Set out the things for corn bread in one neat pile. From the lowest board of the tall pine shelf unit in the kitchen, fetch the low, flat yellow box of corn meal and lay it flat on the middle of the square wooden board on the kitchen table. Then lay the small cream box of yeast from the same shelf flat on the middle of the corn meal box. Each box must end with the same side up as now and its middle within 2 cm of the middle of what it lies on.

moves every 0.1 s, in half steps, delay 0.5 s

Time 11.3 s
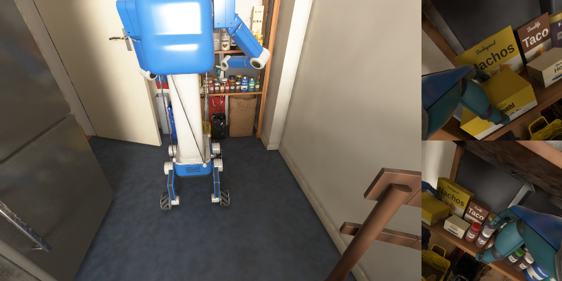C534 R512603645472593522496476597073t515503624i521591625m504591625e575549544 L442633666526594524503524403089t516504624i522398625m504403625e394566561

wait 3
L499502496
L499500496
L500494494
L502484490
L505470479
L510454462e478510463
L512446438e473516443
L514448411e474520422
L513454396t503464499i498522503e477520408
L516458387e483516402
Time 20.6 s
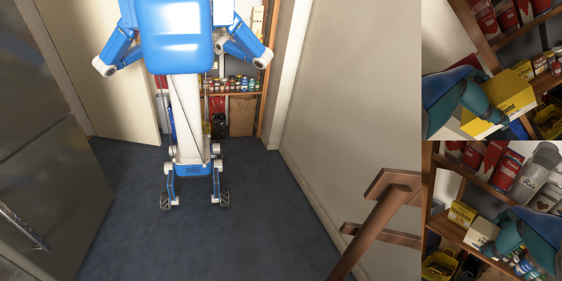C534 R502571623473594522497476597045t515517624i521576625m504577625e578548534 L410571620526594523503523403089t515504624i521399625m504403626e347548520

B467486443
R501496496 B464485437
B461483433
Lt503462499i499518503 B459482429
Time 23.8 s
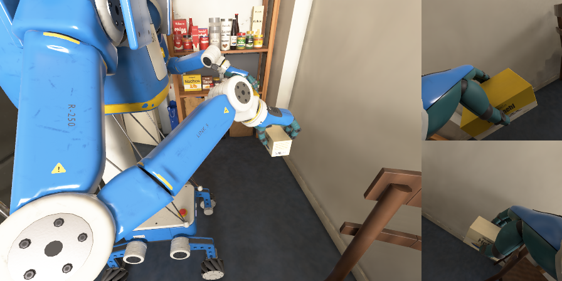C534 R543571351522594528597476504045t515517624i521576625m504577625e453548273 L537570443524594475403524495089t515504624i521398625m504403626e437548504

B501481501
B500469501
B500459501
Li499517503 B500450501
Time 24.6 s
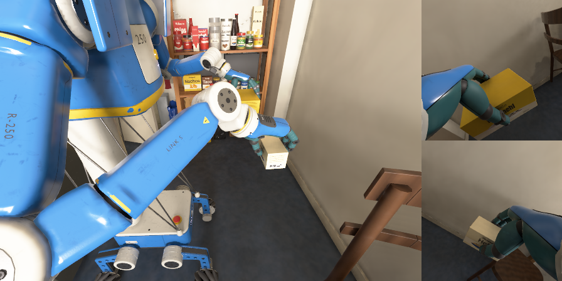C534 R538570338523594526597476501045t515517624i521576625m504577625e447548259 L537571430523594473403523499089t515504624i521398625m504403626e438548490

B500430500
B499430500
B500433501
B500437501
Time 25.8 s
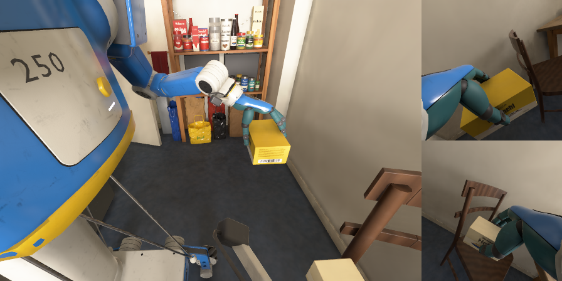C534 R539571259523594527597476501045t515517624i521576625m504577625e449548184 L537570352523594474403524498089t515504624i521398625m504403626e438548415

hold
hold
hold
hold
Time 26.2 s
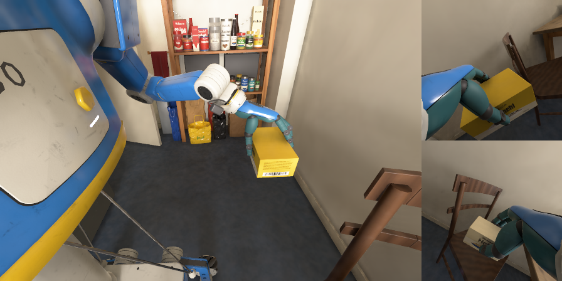C534 R540571252523594527597476501045t515517624i521576625m504577625e450548178 L537570344523594474403524498089t515504624i521398625m504403626e438548409

hold
hold
hold
B498495500
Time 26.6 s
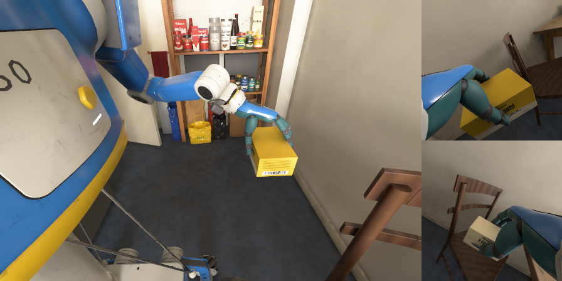C534 R540570253523594526597476501045t515517624i521576625m504577625e449548178 L537571345523594474403524498089t515504624i521398625m504403626e438548409

B494483501
B489468503
B485456504
B483448504
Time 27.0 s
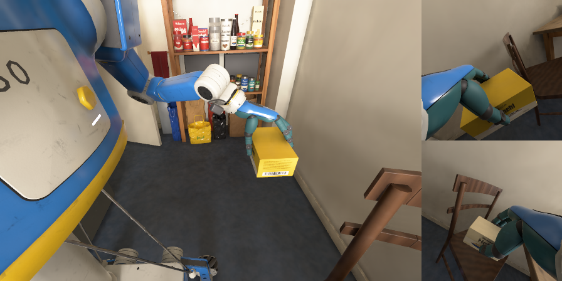C534 R540571252523594526597476501045t515517624i521576625m504577625e449548178 L537571345523594474403524498089t515504624i521398625m504403626e439548409

B481445504
Rm500493499 B482447504
B484455503
B488465503
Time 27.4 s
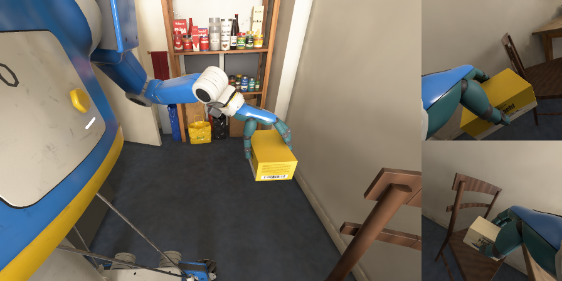C534 R538570248523594526597476502045t515517624i521576625m504577625e447548171 L535571341523594473403523498089t515504624i521398625m504403626e436548402

B493480502
B498492500
B500494500
Lt502461499i500516503 B500487500
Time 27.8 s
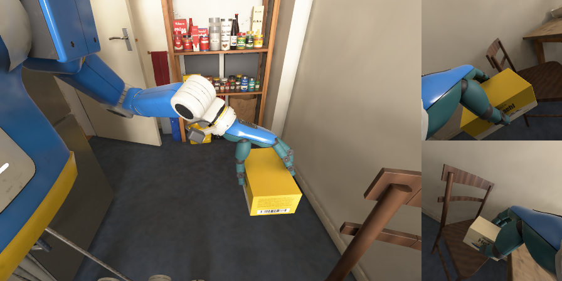C534 R530571222522594527597476503045t515517624i521577625m504577625e441548145 L527570314524594475403524497089t515504624i521398625m504403626e426548375

B500477500
B500469500
B500461500
B500455499
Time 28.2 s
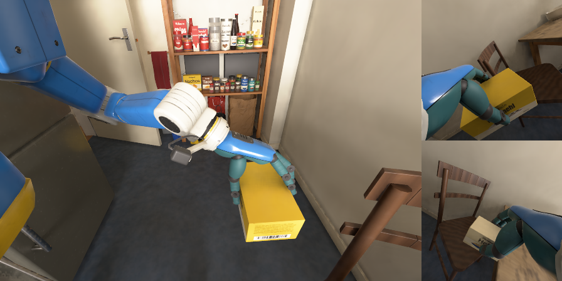C534 R528571215522594527597476503045t515517624i521577625m504577625e440548139 L524570307524594475403524496089t515504624i521398625m504403626e424548370

B500449499
B500444500
B500440500
B500435500
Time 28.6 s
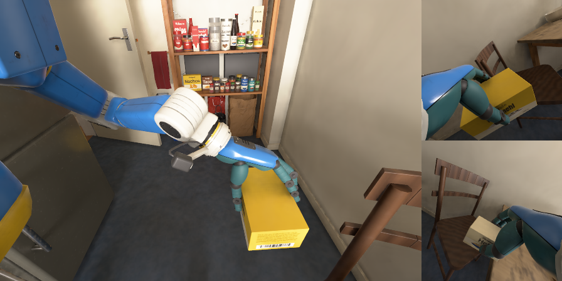C534 R529570206522594526597476503045t515517624i521577625m504577625e440548126 L524571299524594474403524496089t515504624i522398625m504403626e425548357

B500431500
B500429499
B500427499
B500426500
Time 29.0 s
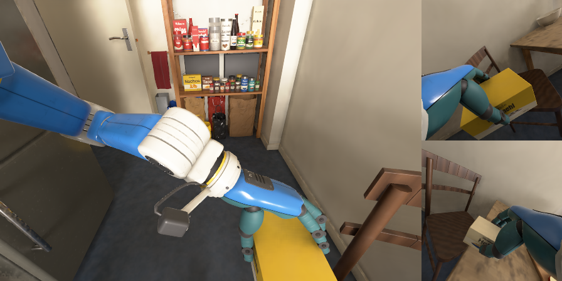C534 R529570183522594527597476503045t515517624i521577625m504577625e440548103 L525571275524594474403524496089t515504624i522397625m504403626e426548334

B500427500
B500428499
B500429499
B500434500
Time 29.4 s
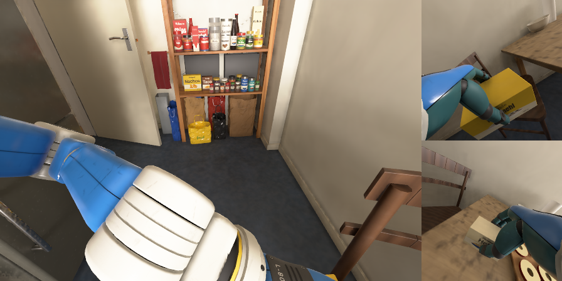C534 R530571154522594527597476503045t515517624i521577625m504577625e441548073 L527571246524594474403524497089t515504624i522397625m504403626e427548304

B500438500
B500442500
B500447500
B500454499
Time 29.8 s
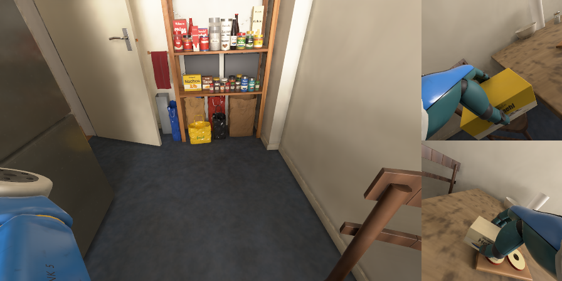C534 R532570123522594527597476503045t515517624i521577625m504577625e443548043 L528571215524594474403524497089t515504624i522397625m504403626e428548274

Lt503462499i498517503m500512500 B500460499
B500468500
B500475500
B500483500
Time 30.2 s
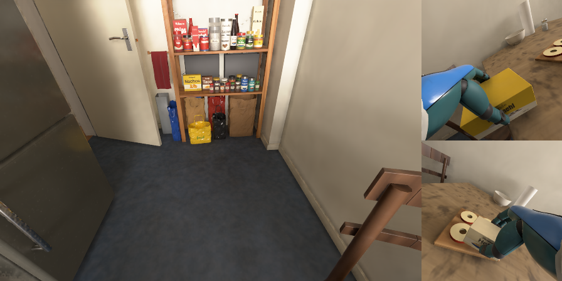C534 R532571099522594527597476503045t515517624i521577625m504577625e443548024 L529571191524594475403524497089t515504624i522397625m504403626e429548254

B500492500
hold
hold
R504496499500496500500
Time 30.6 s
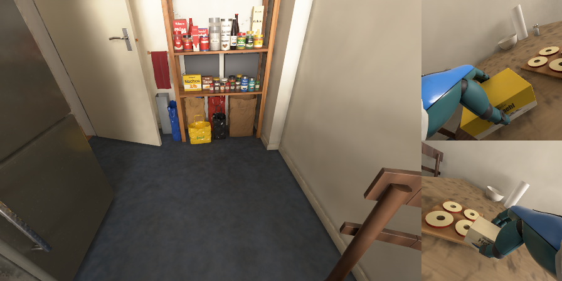C534 R533571081522594527597476503045t515517624i521577625m504577625e444548006 L529570173524594475403524497089t515504624i521397625m503403626e429548237

R514496486500490500500
R532496469499482501500
R546498458499476501500
R554506453500472503500
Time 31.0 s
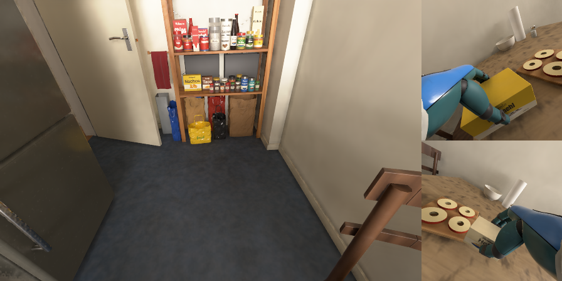C534 R533571077522594527597476503045t515517624i521577625m504577625e444548002 L530570170524594474403524497089t515503625i520397625m503403626e429548233

R559516451500472503500
R549526458499480501500
R533534471500488500500
R516538485
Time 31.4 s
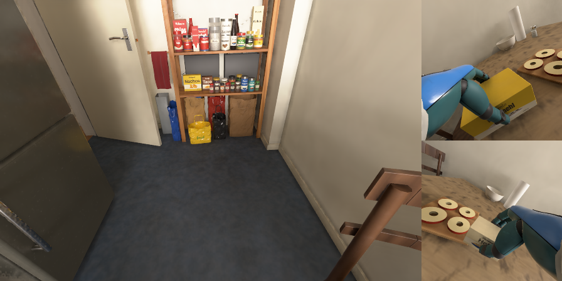C534 R537570074519594528597477511045t515517624i521577625m504577625e448541000 L529571170524594474403524497089t515503625i520397625m503403626e430548233

R504534493
R497526500 Lt501462499i500517503m501512500
R496516501
hold
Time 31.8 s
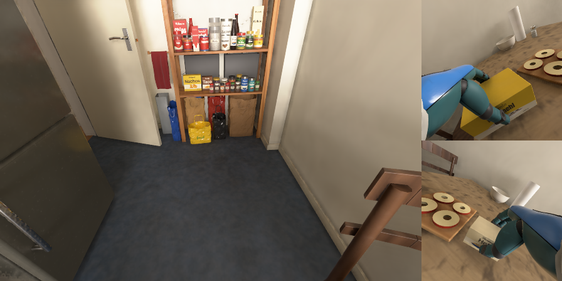C534 R547575066513594530594479526045t515517624i521577625m504577625e454531000 L530571170524594474403524497089t515503625i520397625m503403626e430548233

R497500500
hold
hold
hold
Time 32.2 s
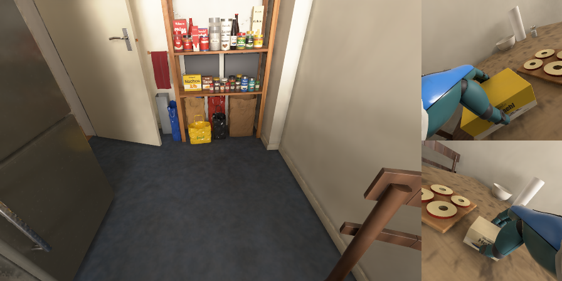C534 R549581065513594531594478527045t515517624i521577625m504577625e454532000 L530571170524594474403524497089t515503625i521397625m503403626e430548233

hold
R497496500500498500500
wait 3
Rt501513498i500492499m500496499
Rt499500500i500499500m500499500
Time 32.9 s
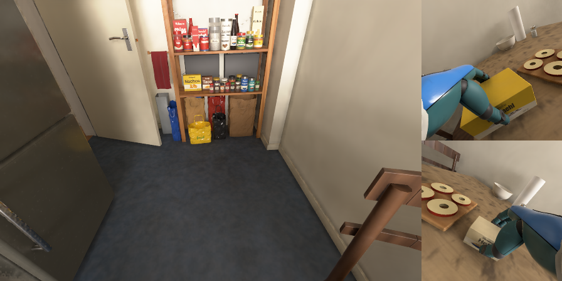C534 R549582065513594531594478528045t515517624i521577625m504577625e454533000 L530571170524594474403524497088t515503625i521397625m504402626e430548233

Rt500498500i500502500m500502500
Rt500497500i500504500m500505500
Rt501491500i500511500m500511500
Rt501479499i500522499m500519500
Rt501484500i500516500m500514500
Rt500491500i500508500
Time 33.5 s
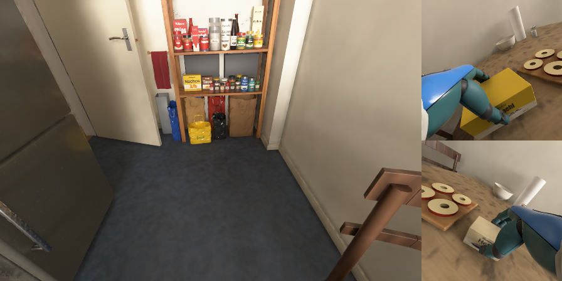C534 R549582065512594531594479528046t515516624i521577625m504577625e454533000 L530571170524594474403524497088t515503625i521397625m504402626e430548233

Ri500499500
Rt500501500
hold
hold
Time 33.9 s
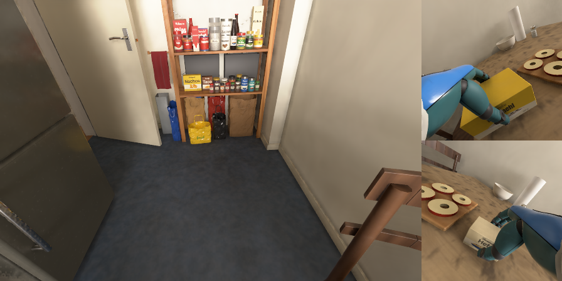C534 R549582065512594531594479528076t515501624i521593626m504592626e454532000 L529571170524594474403524497088t515503625i521397625m504402626e430548233

R497494500
R497488500
R497466500
R500438500
R500424500
R497432500
R497452508499500499500
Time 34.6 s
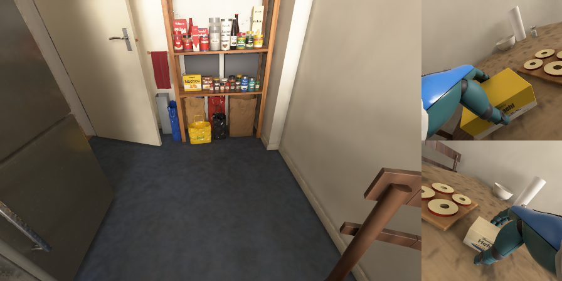C534 R549582065512594531594479528083t515498624i521596625m504596625e454532000 L530571170524594474403524497088t515503625i521397625m504402626e430548233

R500474523499500496500
R506490550499502493500
R509498581497502491500
R511502603496502490500
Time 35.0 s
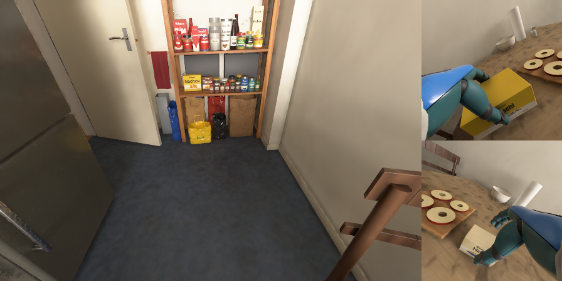C534 R549573065513594531594478528083t515498624i521596625m504596625e456528000 L530571170524594474403524497088t515503625i521397625m504402626e430548233

R514506615495500489500
R512518613496500490500
R511530606
R510532588
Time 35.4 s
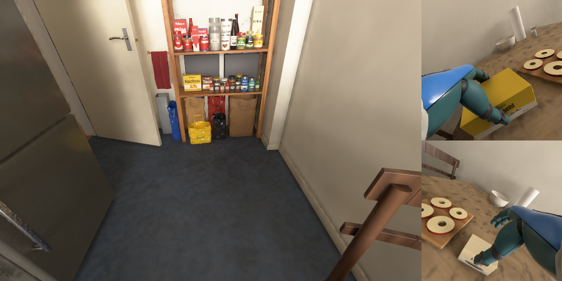C534 R550567071515594530593476528083t515498624i521596625m504596625e460533000 L529571170524594474403524497088t515503625i521397625m504402626e430548233

R507526565
R502524537
R498532516
R493532501
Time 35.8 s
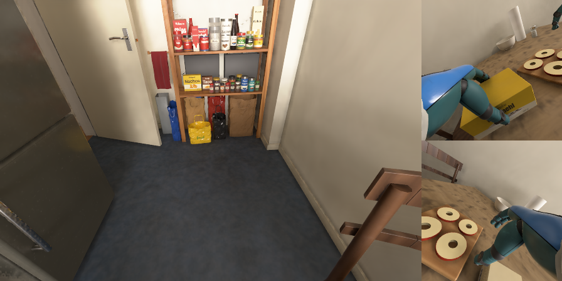C534 R553570092521594527592471528083t515497624i521596625m504596625e469548009 L530571170524594474403524497088t515503625i521397625m504402626e430548233

R485518493
R471504487e476500484
R454496484e466498477
R447496482e461498477
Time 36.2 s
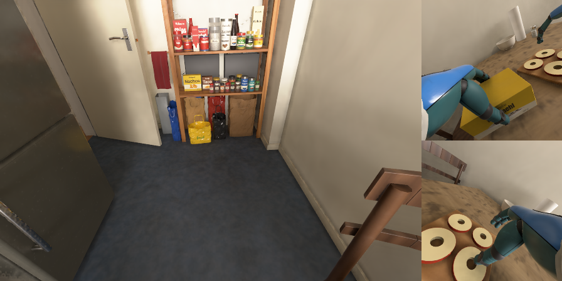C534 R554576104521594526592471528083t515497624i521596625m504596625e472554018 L530571170524594474403524497088t515503625i521397625m504402626e430548233

R454496487e465500481
R470488490e482496487
R485472496e500494492
R501462521e527500513
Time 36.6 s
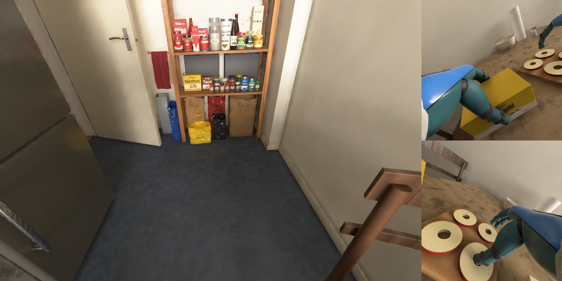C534 R551580102522594527591471528083t515498624i521596625m504596625e467554016 L530571170524594474403524497088t515503625i521397625m504402626e430548233

R513464565e553518552
R520480595e564530583
R521496605e557530593
R517504584e540522576
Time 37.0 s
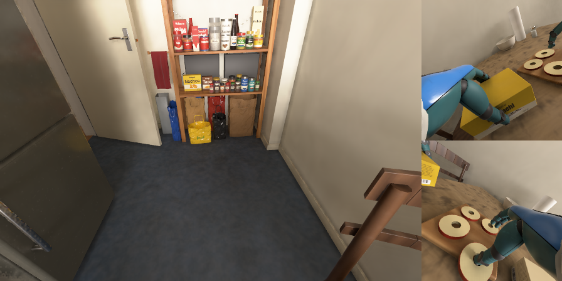C534 R544579100522594527591471528083t515498624i521596625m504596625e462554013 L529571170524594474403524497088t515503625i521397625m504402626e430548233

R508504554e523512550
R502512525e507508524
R500526508e493508510
R493530498e484508501
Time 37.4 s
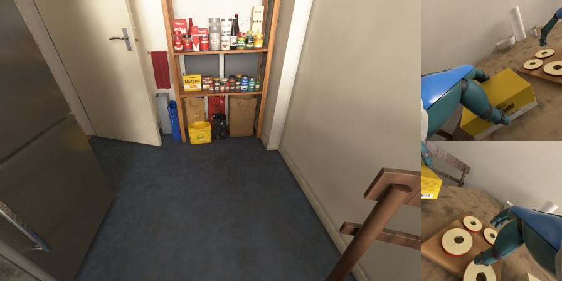C534 R546574113521594527592471528083t515498624i521596625m504596625e473558025 L529571170524594474403524497088t515503625i521397625m504402626e430548233

R485518493e482506493
R472502488e476506487
R454498484e466506480
R447498482e462506478
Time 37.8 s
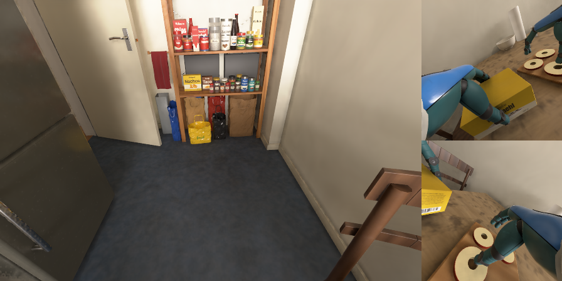C534 R548575123521594526592471528083t515498624i521596625m504596625e476560032 L530571170524594474403524497088t515503625i521397625m504402626e430548233

R452498482e468504481
R469488488e483502488
R486472494e501498496
R494466497e511496500
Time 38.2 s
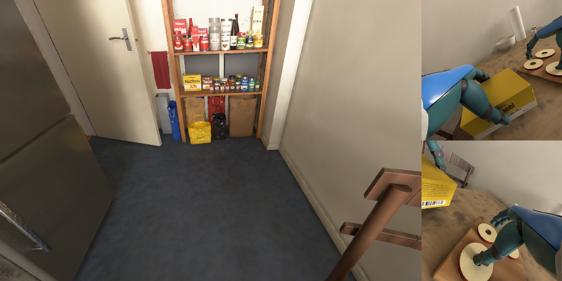C534 R545580122522594527591471528083t515498624i521596625m504596625e470561030 L530571170524594474403524497088t515503625i521397625m504402626e430548233

R497476500e510496502
Re506498500
hold
hold
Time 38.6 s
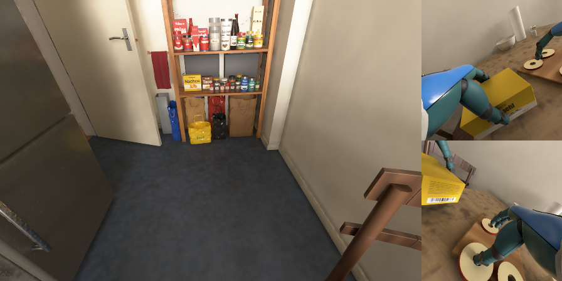C534 R538579119522594527591471528083t515498624i521596625m504596625e466562027 L529571170524594474403524497088t515503625i521397625m504402626e430548233

hold
hold
hold
R499496496
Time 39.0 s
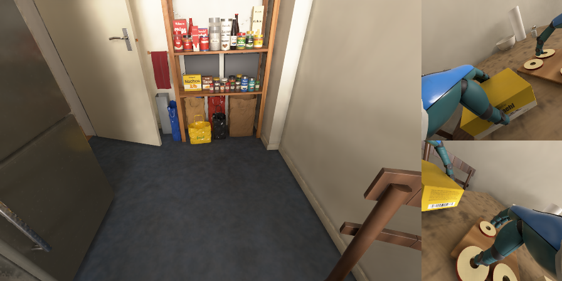C534 R537575119522594527591471528083t515498624i521596625m504596625e468561028 L529571170524594474403524497088t515503625i521397625m504402626e430548233

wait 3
R508496503
R523494506
R546490513
R565490521
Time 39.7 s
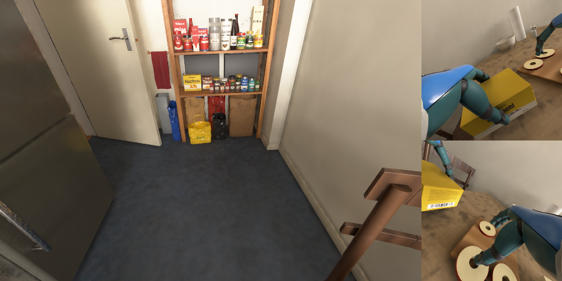C534 R538575119522594527591471528083t515498624i521596625m504596625e468561027 L529571170524594474403524497088t515503625i521397625m504402626e430548233

R583490525
R589494528
R587496527
R579500524e553480535
